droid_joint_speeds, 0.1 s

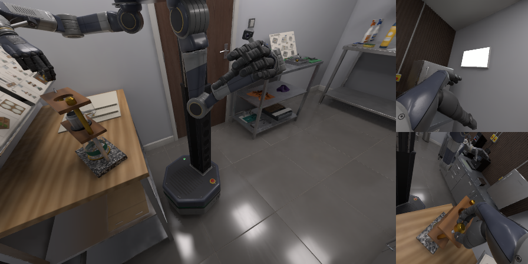R joints 39 89 -76 69 122 -93 -75, 498 -144 1222, 1 4 -100, -34 94 3, 18, tips 16 29 124, 24 62 125, 6 62 125, -11 43 56, -22 42 51. L joints 88 11 20 113 101 -93 -11, 240 478 1280, 92 -28 -26, -38 -63 -67, 96, tips 15 12 123, 21 -106 124, 4 -106 125, -13 -107 122, -28 -104 102. Torso joints 745. Base. Camera 497 667 1385, -53 -58 -62, -71 70 -5

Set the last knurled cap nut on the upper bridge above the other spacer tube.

[-0.11, -0.06, -0.04, -0.11, -0.05, 0.01, -0.11, 0.97, 0.000, 0.000, 0.000, 0.000, 0.000, 0.000, 0.000, 0.000, 0.000, 0.000, 0.000, 0.000, 0.000, 0.000, 0.000, 0.00, 0.00, 0.00, -0.01, 0.00, 0.00, -0.01, 0.00, 0.000, 0.000, 0.000, 0.000, 0.000, 0.000, 0.000, 0.000, 0.000, 0.000, 0.000, 0.000, 0.000, 0.000, 0.000, 0.003, 0.000, 0.000, 0.00]
